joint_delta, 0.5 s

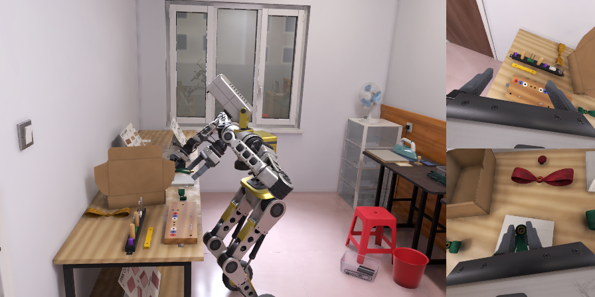R joints 77 115 -109 133 -138 23 40, 335 -414 92, 71 6 -70, 8 -100 0, 23. L joints 29 72 5 133 -107 89 34, 420 317 315, 73 -10 -68, -14 -99 -1, 110. Torso joints 318. Base. Camera 845 1661 800, -37 -89 -26, -93 38 3

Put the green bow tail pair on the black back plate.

R526496473495479503509477 L497500502501499499500500 B500500500
